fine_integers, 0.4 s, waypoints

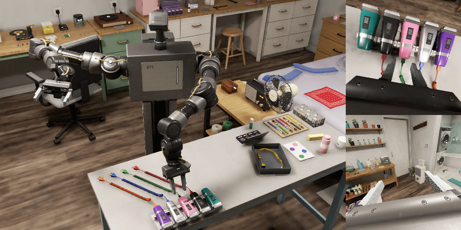R 460 -499 438, 98 -17 -7, -16 -98 13, 110. L 666 13 65, 33 11 -94, 33 -94 0, 40. Camera 1745 -154 1159, -83 11 -54, 13 99 0
45995,-49916,43779,21601,-501,19922,11000,66587,1304,6539,-29940,-5066,-5319,3975

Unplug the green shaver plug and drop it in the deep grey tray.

46007,-49927,43766,21590,-524,19906,11000,66678,1367,3155,-29935,-5067,-5328,3975
